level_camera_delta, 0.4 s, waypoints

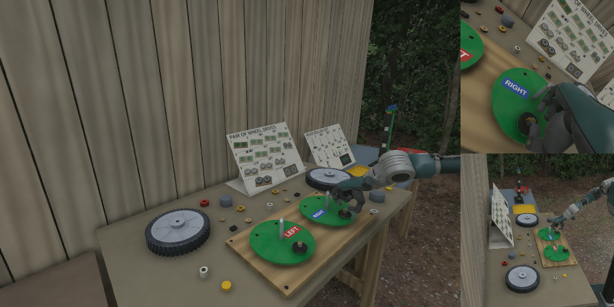R 371 436 674, -5 100 7, -54 -9 84, 12, tips 17 28 106, 17 66 108, 6 43 74, -10 40 66, -22 39 58. Base. Camera 501, -2 31 95, 100 5 0

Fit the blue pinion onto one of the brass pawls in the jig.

R500428501492500494500t500500500i500500499m500500500r500500500l501500501 B500500500
